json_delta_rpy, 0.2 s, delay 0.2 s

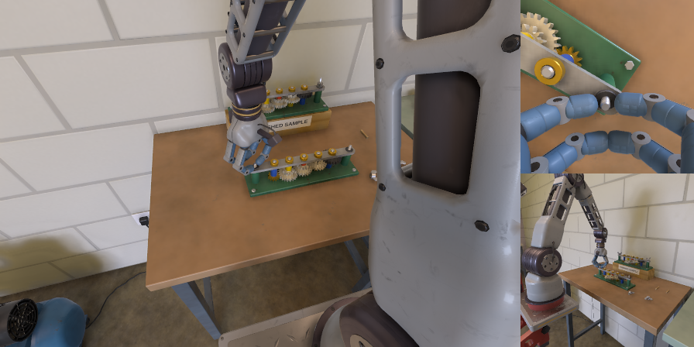R 723 83 62, 0 0 -100, -54 84 0, 13, tips 18 -15 130, 18 14 131, -18 6 130, -18 -6 130. Base. Head -15 48. Camera 300 169 497, 65 -18 -74, -26 -97 0

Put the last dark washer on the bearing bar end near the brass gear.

{"arm": {"position": {"x": 0.0, "y": 0.0, "z": -1.3}, "grip": 0.12, "thumb": {"thumb_x": 0.0, "thumb_y": -2.0, "thumb_z": 1.1}, "index": {"index_x": 0.0, "index_y": 2.0, "index_z": 0.8}, "middle": {"middle_x": 0.0, "middle_y": 2.0, "middle_z": 1.0}, "ring": {"ring_x": 0.0, "ring_y": -2.1, "ring_z": 1.0}}}
